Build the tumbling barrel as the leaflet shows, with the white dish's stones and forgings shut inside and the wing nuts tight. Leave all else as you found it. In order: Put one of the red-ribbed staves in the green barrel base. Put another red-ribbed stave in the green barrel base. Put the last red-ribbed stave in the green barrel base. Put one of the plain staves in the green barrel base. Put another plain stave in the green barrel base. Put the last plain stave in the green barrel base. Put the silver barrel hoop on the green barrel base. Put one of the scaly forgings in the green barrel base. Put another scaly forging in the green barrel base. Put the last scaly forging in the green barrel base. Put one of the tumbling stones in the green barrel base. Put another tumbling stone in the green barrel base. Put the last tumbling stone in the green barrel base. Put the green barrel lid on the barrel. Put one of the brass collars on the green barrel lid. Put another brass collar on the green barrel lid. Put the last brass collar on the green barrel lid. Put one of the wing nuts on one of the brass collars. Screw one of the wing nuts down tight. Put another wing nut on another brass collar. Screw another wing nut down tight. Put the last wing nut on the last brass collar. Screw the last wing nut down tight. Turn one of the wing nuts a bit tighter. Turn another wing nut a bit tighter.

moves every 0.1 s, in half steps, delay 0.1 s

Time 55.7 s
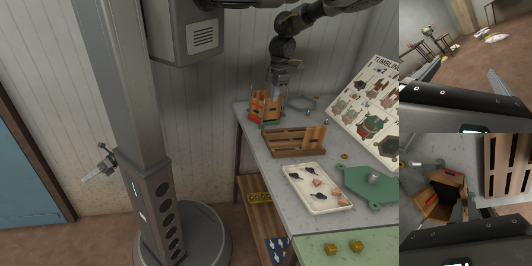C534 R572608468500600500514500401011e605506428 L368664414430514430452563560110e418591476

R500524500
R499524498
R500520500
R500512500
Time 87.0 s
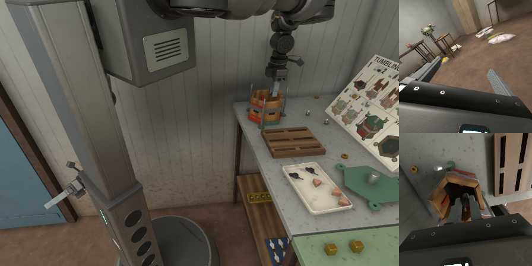C534 R574606480499600500507500400018e570513425 L348664384431514429451563560110e397590446

R500500521
hold
R502500499
hold
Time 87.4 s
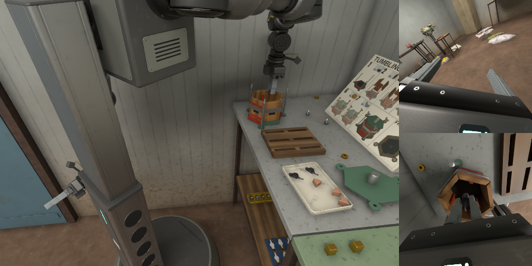C534 R574606483500600500507500400018e568513428 L348664384431514429451563560110e397590446

hold
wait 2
R501500497
hold
R499500498
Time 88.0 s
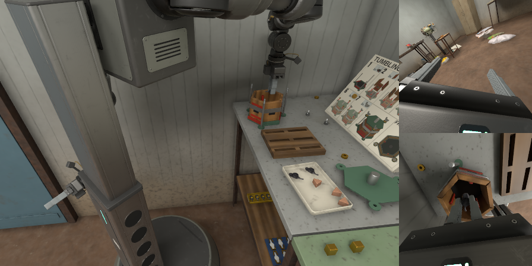C534 R574605483500600500507500400018e568513427 L348664384431514429451563560110e397590446

hold
hold
hold
R500510500
R500524500
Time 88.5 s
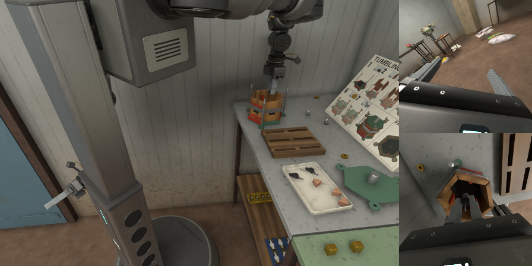C534 R574606483500600500507500400018e568513427 L348664384431514429451563560110e397590446

R500546500
R501562502
R499572503
R500572504
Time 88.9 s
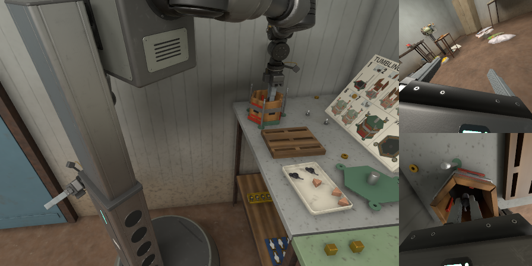C534 R574616483499600500507500400018e565518429 L348664384431514429451563560110e397590446

R499564503
R500550500
R500530500
R500516500502500499510
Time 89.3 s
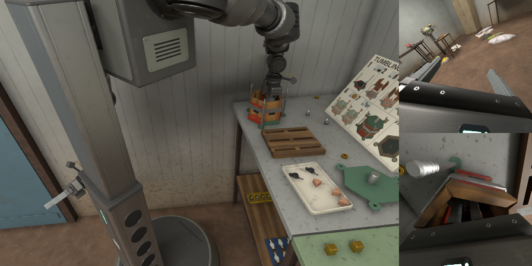C534 R574628483499600500507500400018e556528433 L348664384431514429451563560110e397590446

R500506500500500500508
hold
hold
hold
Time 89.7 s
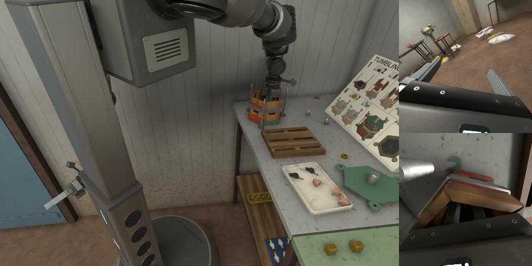C534 R573629483499600500507500400026e555529434 L348664384431514429451563560110e397590446

hold
R500486500
R500470500
R503442501
R501422497e549438478
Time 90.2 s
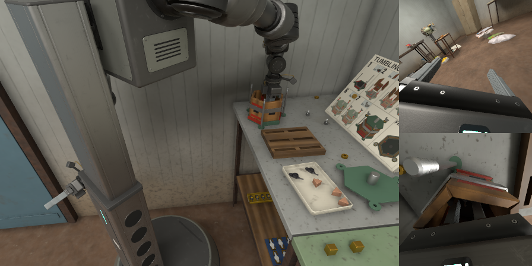C534 R573625483499600500507500400026e560525432 L348664384431514429451563560110e397590446

R499410485500504500500
R495416466500510500505
R494436439500520500500
R493458415498526501500
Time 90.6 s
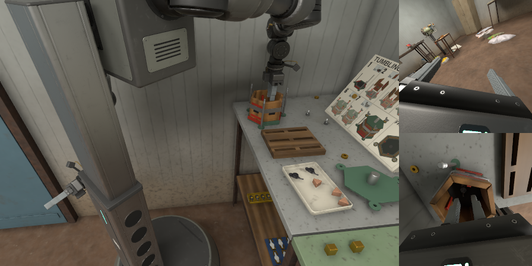C534 R573610480500600500504500400026e569515425 L348664384431514429451563560110e397591446

R495484394498532501500e565486401
R495504382501536502500e559490400
R498520374499540503500e551506393
R501526376499540503500
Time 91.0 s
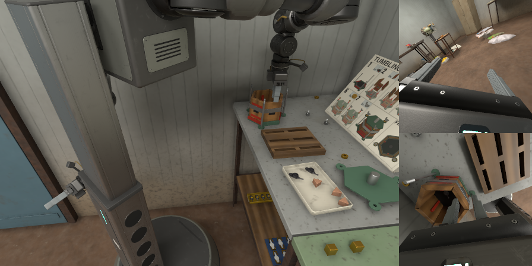C534 R572606458500600501480501402031e585512401 L348664384431514429451563560110e397591447

R507532378498540501500
R512538380498538501500
R516540382498536501500
R521540384500536500500
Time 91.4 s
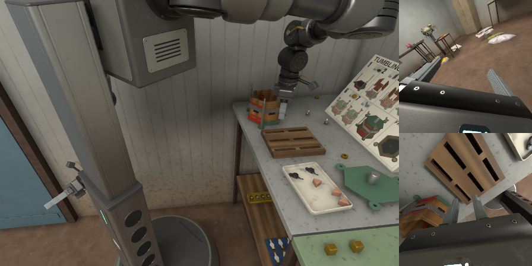C534 R573611436500600500456500410031e589516384 L348664384431514429451563560110e397591446

R526540384500538500500
R530540384500538500500
R534538386500538500500
R537536391500536500500
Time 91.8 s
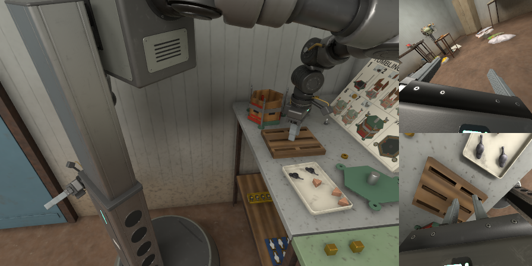C534 R578619412500600500434500425031e590520361 L348664384431514429451563560110e397591446

R537534400500534500500
R535528417500528500500
R525520441500520500500
R517514464500512500500
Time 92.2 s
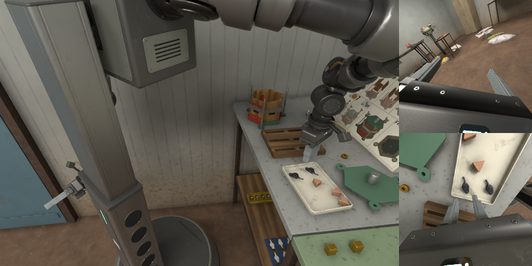C534 R586627390500600500417500444031e587520341 L348664384431514429451563560110e397591446

R507506483
hold
R500500500
hold
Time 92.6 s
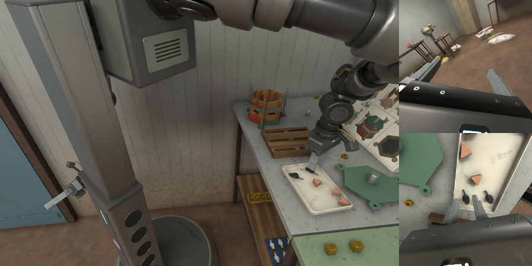C534 R588628387500600500415500447031e586520339 L348664384431514429451563560110e397591446

R500500500
R498502501500498500500
R497504504500490500500
R495508507500484500500
R494510510500478500500
R494512510500480500500
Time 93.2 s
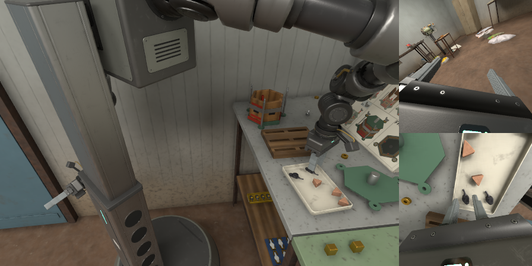C534 R587629388500600500420500440031e586521340 L348664384431514429451563560110e397591446

R498512508500486500500
R497516504500492500500
R498520501
R500524500
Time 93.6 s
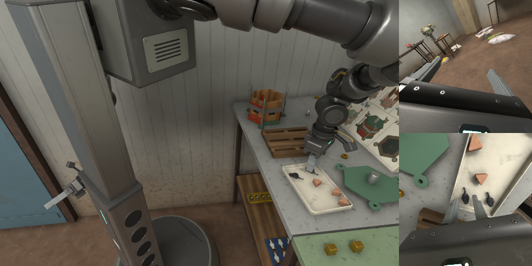C534 R586632389500600500426500433031e586523342 L348664384431514429451563560110e397591446

R500522500
R500516500500500500468
hold
hold
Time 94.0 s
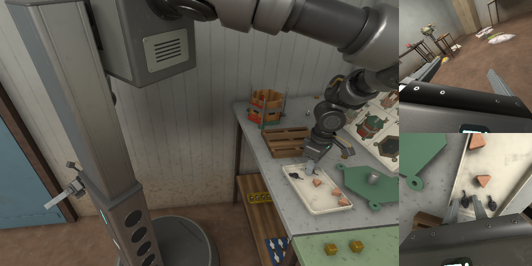C534 R587636389500600500426500433031e586525343 L348664384431514429451563560110e397591446

hold
hold
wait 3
R500486500
R499470503
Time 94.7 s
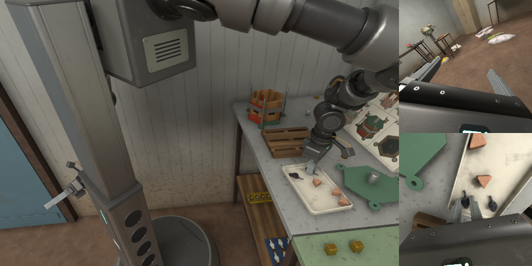C534 R586636389500600500426500433019e586525343 L348664384431514429451563560110e397591446

R497452515
R494442531e512470514
R489438559
R484444584
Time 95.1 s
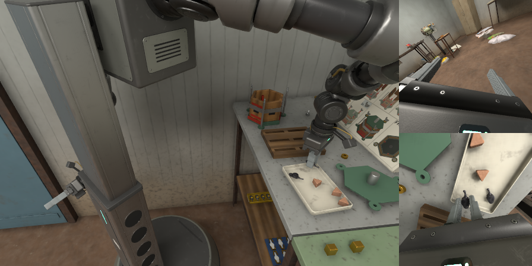C534 R586628392500600500426500433019e587521343 L348664384431514429451563560110e397591447

R482454605
R479462621
R478468623
R478468623
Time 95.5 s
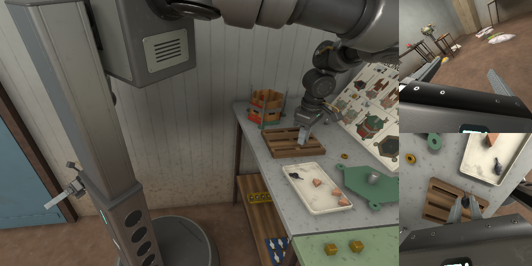C534 R582617415500600500426500433019e590519365 L348664384431514429451563560110e397591446

R477468622e492488620
R476468624e485488620
R476468624e479478621
R476470624e471470623
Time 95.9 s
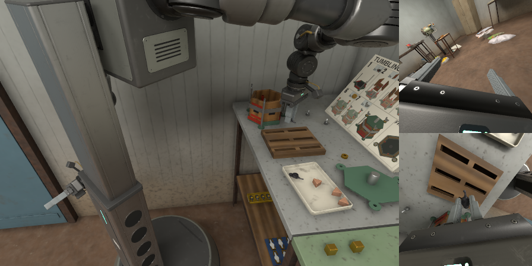C534 R578612437500600500426500433019e589518383 L348664383431514429451563560110e397590446

R477474626e461474621
R479480621e452486613
R479488609
R482492596
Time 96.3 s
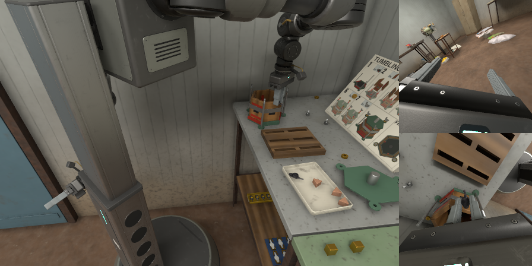C534 R574607462500600499426499433019e581513408 L348664384431514429451563560110e397590446

R487496568
R493498545
R497500520
hold
